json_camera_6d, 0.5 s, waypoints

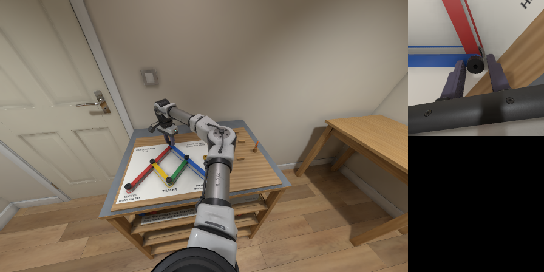R -196 37 786, 0 79 62, -84 -33 43, 33. Base. Camera 1371, 0 -79 -62
{"arm": {"position": [-0.196, 0.037, 0.786], "rotation": [-0.542, 0.518, -0.661, -0.840, -0.334, 0.427], "gripper": 0.033}, "base": [0.000, 0.000, 0.000]}

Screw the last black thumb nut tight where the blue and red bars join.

{"arm": {"position": [-0.196, 0.037, 0.787], "rotation": [-0.142, 0.611, -0.779, -0.990, -0.088, 0.112], "gripper": 0.019}, "base": [0.000, 0.000, 0.000]}
